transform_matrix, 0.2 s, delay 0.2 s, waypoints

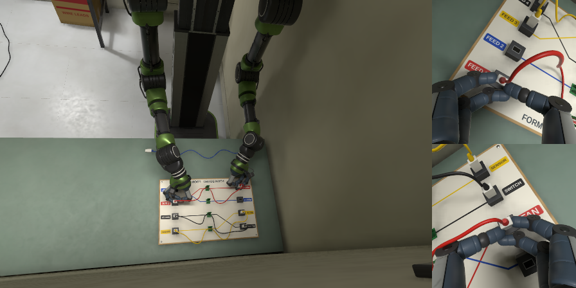R 614 -112 34, 55 -12 -82, -39 -91 -13, 0, tips 0 -7 126, 12 17 133, -12 -3 126. L 553 175 34, 55 10 -83, 39 -91 15, 0, tips 0 7 128, 12 -17 133, -12 2 126. Base. Camera 844 -161 1162, -40 20 -89, 8 98 18
right matrix: 0.733 -0.394 0.555 0.614 -0.398 -0.909 -0.120 -0.112 0.552 -0.133 -0.823 0.034; gripper: 0.000; thumb: 0.000 -0.007 0.126; index: 0.012 0.017 0.133; middle: -0.012 -0.003 0.126
left matrix: 0.738 0.393 0.549 0.553 0.410 -0.907 0.099 0.175 0.537 0.151 -0.830 0.034; gripper: 0.000; thumb: 0.000 0.007 0.128; index: 0.012 -0.017 0.133; middle: -0.012 0.002 0.126
base: 0.000 0.000 0.000

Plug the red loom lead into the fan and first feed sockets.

right matrix: 0.761 -0.337 0.554 0.614 -0.352 -0.932 -0.083 -0.114 0.545 -0.132 -0.828 0.024; thumb: 0.000 0.006 0.118; index: 0.012 -0.004 0.122; middle: -0.012 -0.006 0.123
left matrix: 0.734 0.393 0.554 0.552 0.411 -0.906 0.098 0.175 0.541 0.156 -0.826 0.035; thumb: 0.000 -0.006 0.119; index: 0.012 0.004 0.120; middle: -0.012 0.007 0.123
